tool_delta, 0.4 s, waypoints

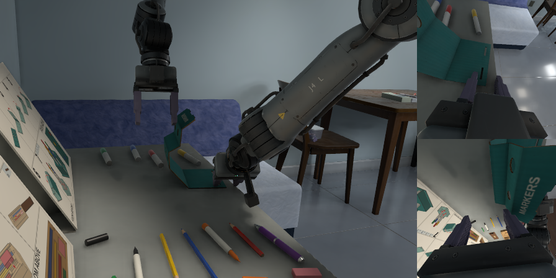R -110 197 865, 9 89 -44, 98 0 19, 72. L 63 341 875, -15 64 76, 98 1 19, 40. Base. Camera 362, 2 26 96, 100 -6 0

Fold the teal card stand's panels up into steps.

R519535544500500500500 L493501504500499500500 B500500500
